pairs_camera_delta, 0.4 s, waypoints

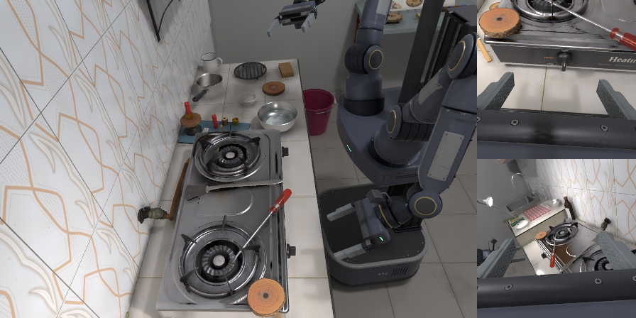R 151 -403 1052, -45 75 -49, -80 -10 59, 110. L 252 196 871, -76 46 45, 5 -66 75, 110. Base. Camera 932, -11 -72 -69

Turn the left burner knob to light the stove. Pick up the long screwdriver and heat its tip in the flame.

R: position x=+0 y=+0 z=+0 rotation rx=-0.1 ry=+0.0 rz=+0.1 | L: position x=-7 y=+20 z=+39 rotation rx=+2.7 ry=+0.8 rz=-0.7 | base forward=+0 left=+0 turn_left=+0.0
